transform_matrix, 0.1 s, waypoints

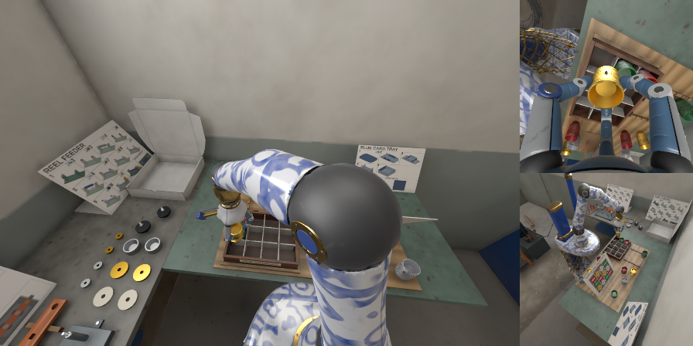R 348 269 995, 1 1 -100, 99 -14 1, 45, tips 0 -31 146, 26 15 146, -27 15 146. Base. Camera 22 158 1566, 73 6 -68, 8 -100 0
matrix: 0.141 0.990 0.007 0.348 0.990 -0.141 0.007 0.269 0.008 0.006 -1.000 0.995; gripper: 0.045; thumb: 0.000 -0.031 0.146; index: 0.026 0.015 0.146; middle: -0.027 0.015 0.146
base: 0.000 0.000 0.000

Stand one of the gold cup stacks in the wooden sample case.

matrix: 0.143 0.990 -0.007 0.334 0.990 -0.143 0.001 0.272 0.000 -0.007 -1.000 0.961; gripper: 0.030; thumb: 0.000 -0.013 0.140; index: 0.005 0.004 0.136; middle: -0.006 0.003 0.136
